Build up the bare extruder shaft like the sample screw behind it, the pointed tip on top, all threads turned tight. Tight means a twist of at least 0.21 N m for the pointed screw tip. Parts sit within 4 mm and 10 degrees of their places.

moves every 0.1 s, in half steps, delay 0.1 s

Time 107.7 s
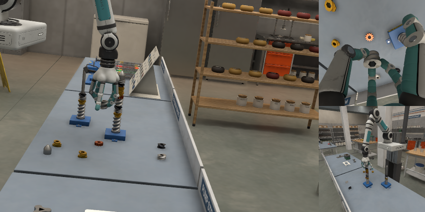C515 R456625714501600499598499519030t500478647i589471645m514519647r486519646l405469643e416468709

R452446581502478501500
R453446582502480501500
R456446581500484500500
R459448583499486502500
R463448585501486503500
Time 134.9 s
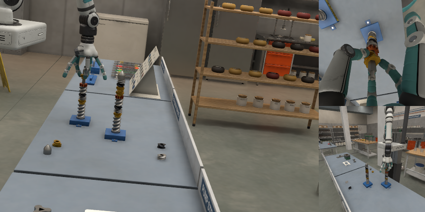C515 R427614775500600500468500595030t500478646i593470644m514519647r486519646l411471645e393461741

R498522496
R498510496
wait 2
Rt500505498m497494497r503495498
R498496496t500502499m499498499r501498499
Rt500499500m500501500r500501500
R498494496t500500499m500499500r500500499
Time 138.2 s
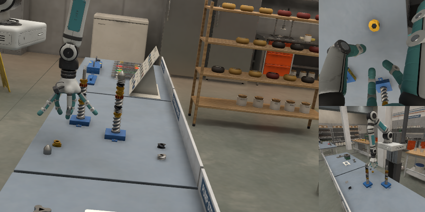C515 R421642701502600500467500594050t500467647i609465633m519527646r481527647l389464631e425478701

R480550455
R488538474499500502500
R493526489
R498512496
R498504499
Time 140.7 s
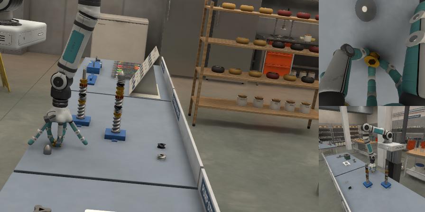C515 R417667691500600500467500594031t500477646i604466636m514519646r486519647l395466636e437504687

R499458513500506500500t500506497l504501503
R503442525500512500500i501500500l505501503
R504430544500520500500t500507497i502499499m496495497r504495497l503501502
R506424560500528500500t500508497m495494497r505494497
R509422571500532500500l503501502
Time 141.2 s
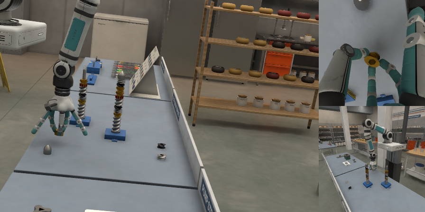C515 R418654697500600500476500597031t500477646i600468640m514519646r486519647l401468641e433491696

R510422573500534500500t500508496
R510422576501534498500
R510422576503536499500
R509428571502534501500
R508434565502530501500
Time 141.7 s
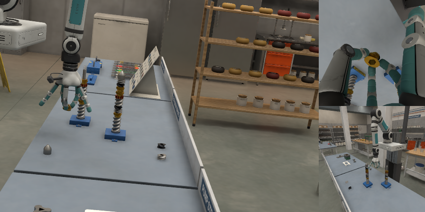C515 R421633718500600499508501600031t500478646i599468641m514519646r486519647l404469642e415469717

R510432569500532500500
R512428577500536500500
R511430583500538500500
R510432585502540501500
R510430585502540501500
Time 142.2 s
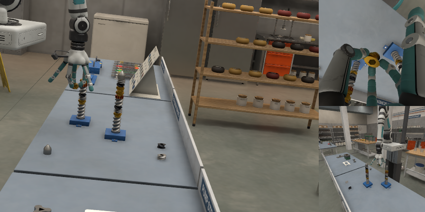C515 R423615739500600499539501592031t500478646i599468641m514519646r486519647l404469642e395455724

R510430585502538501500
R510432585502538501500
R511436586503540499500
R511444579501536498500
R508456568500530500500
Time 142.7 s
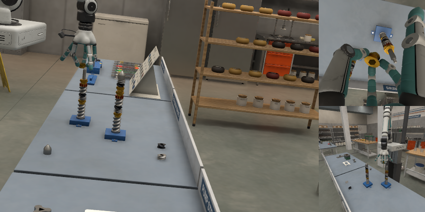C515 R426597763500600500569500572031t500478646i599468641m514519646r486519647l404469642e381450725

R504470551502524501500
R502484536502516501500
R500494519502510501500
hold
R498498499
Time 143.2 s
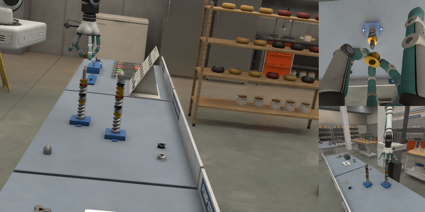C515 R427590776500600499582501557031t500478646i599468641m514519646r486519647l404469642e380450728

hold
hold
R499506497t500507497i501500499r506494496
R498520496
R498534496
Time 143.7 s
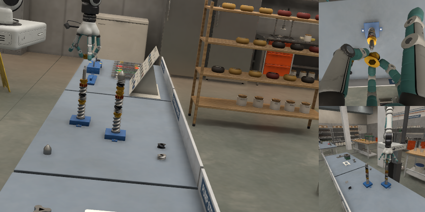C515 R427591776500600500583500556031t500478646i598468642m514519646r486519647l404469642e380451728

R498544496
R498546496
R498540496
R499534497
R498534499
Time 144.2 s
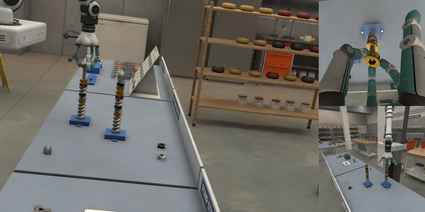C515 R427602775499600500583501556031t500477646i595469643m514519646r487519646l404469642e386455734

R497538498
R498540496
R499534497
R498526499
R497514498
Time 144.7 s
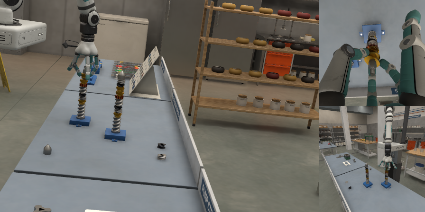C515 R427613776499600500583501556031t500477646i595469643m514519646r487519646l404469642e392460740

R498504496
hold
hold
Rm494495497r504494497
R498498499t500503499i502499499m497498499r502497499
R498496499t500499500i501500500m501500500r501500500
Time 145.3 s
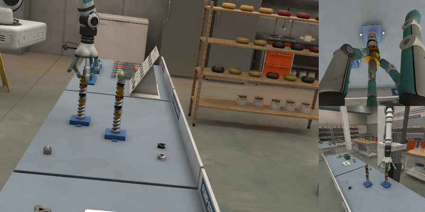C515 R427614775500600500583500556031t500477646i595469643m514519646r487519646l404469642e393462741

Rm501500500r500501500
R497494498t500501500r501500500
R497484498t500501500
R499472497t500500499i503499498m500501500r500501500l498499499
R501454498501500498500t500495499i504498497m502504499r497504499l497499498
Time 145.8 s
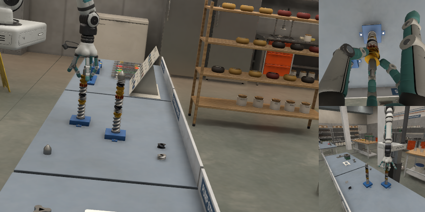C515 R427613776500600500583500556033t500476647i594470644m516520647r486520647l404469642e392461740

R504438498502500497500t500491500i510497493m504507500r495506499l492498494
R519430495504500493500i513496490l491497493
R539432493509500489500i511496492
R562442490516500481500
R580454487520500475500i510497491
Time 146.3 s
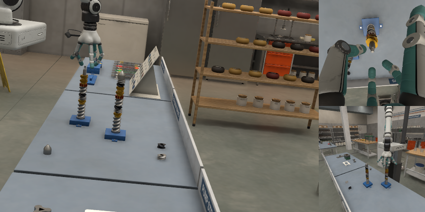C515 R432597775505600504582494556048t500468646i602467638m519526647r482526646l397466638e384453731

R591464485520500467500i507498494l492497493
R598468484519500465500i506498494
R600468485517500464500i504499496
R595472485516502465500i504499496
R573484488511502474500i502499498l499500499
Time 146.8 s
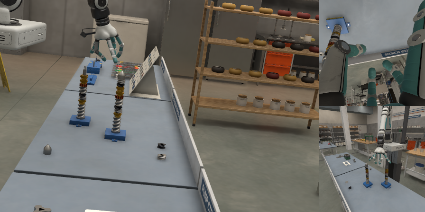C515 R458587772532592521576461552050t500467647i609465632m519527647r481526646l388463630e384450723

R548494489506500483500
R537500489503500488500
R535500488503500490500i504499496
R538502488502502489500
R552516483499502490500
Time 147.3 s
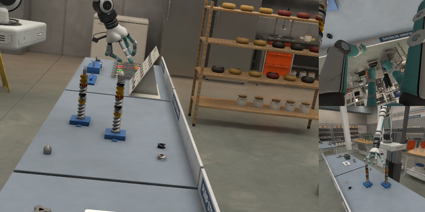C515 R473585771547584526569447549050t500467647i609464633m519527647r481526646l388463629e389452722

R570536477496502491500i502499498
R582554472494502494500
R582564472493502500500
R579570470493502503500i504499496
R575570468493502503500
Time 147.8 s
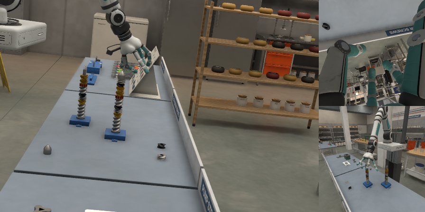C515 R492597766551583523567445550050t500467647i609464633m519527647r481526646l387463629e405462726

R565562469493502503500
R554552472495502504500
R549550469494502506500
R545558457491502511500
R541566443490502517500
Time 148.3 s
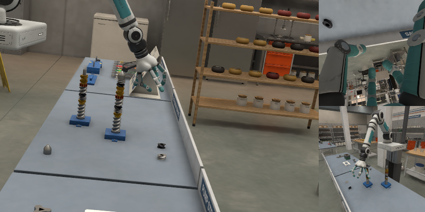C515 R508612760548586518570450552050t500467647i610464632m519527647r481526646l387463629e421479727

R532568431488502523500
R525570424487500529500
R520570421486500531500
R520570421489500531500
R518570424491502530500
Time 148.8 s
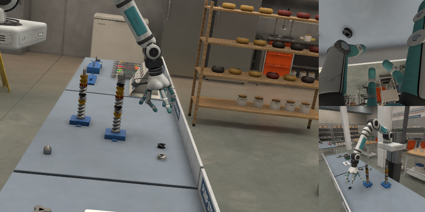C515 R518634740526596506579475556050t500467647i610464632m519527647r481526646l387463629e434498721

R514572429492502528500
R512566442496500523500
R509556459497500517500
R505538475498500511500
R500524488
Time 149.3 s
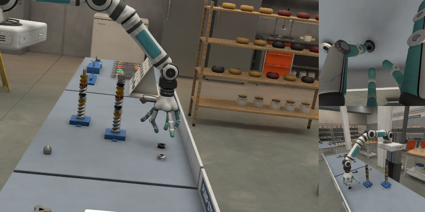C515 R522652723502600500583498556050t500467647i610465632m519527647r481526646l387463629e442525714

R499510495
hold
hold
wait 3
R497496501
hold
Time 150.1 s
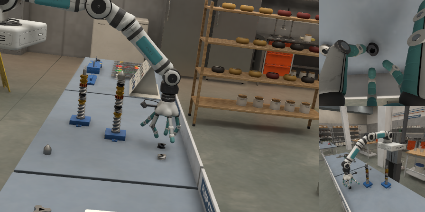C515 R523656722500600500583500556050t500467647i610465632m519527647r481526646l387463629e442530713

hold
hold
R497508498t500501500i503499497m499498500r500499500
R497520498t500505498i502499498m497496498r502497499l502501502
R497536498t500501500i503499497m499499500r500499500l500500499
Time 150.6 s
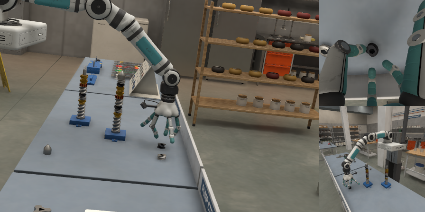C515 R523657722500600500583500556049t500468646i610465632m519527647r481526646l387463629e442531713

R497542498t500503499i502499498m498497499r502497499l502501501
R497536498t500499501i503499497m500500501r500500501l499500499
R498524499t500501500m500499500r501500500
R498512499t500504499i501500499m498497499r502498499l500500501
Rt500502500i503499497m498498500r501498500l499500500
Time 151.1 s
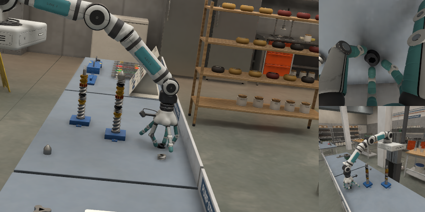C515 R522667722500600500583500556044t500470646i610464632m518524646r483524646l388464629e442541713

R498498499t500503501m497497501r502497501
R498500499t500502501m498497501
Rt500504500m497496500r502497500
R497496498t500505500m497495500r503496500
R497496498m497495500r503496500
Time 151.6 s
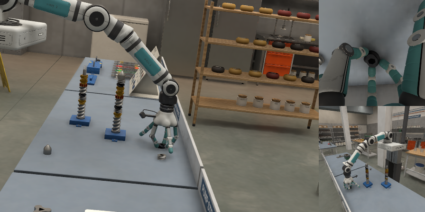C515 R522667722500600500583500556034t500475646i610464632m514520647r485521647l388464630e442542713

Rt500499500m500499499r503496500
Rt500503499m498497498r501498499
R497496498t500507496i501500499m496495496r502496497l501500501
R496488500t500510496i497501502m495493497r503496497l505501504
R496476502t500507497i495502504m496495498l507502506
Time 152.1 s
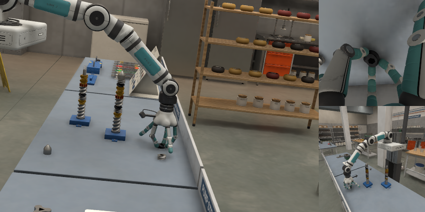C515 R522667722500600500583500556030t500476647i609465633m513518647r486519647l389464631e442542713

R493460515i495501504l507502505
R488448528500498500500i498501502m496494497r502496498l506502505
R480438544500494500500t500507497i499500501m496493497r503495498l506502505
R473434556500492500500t500508496m496493496r503495497l506502504
R467430567500488500500t500509496i498501501m495492496r504494497l503501502
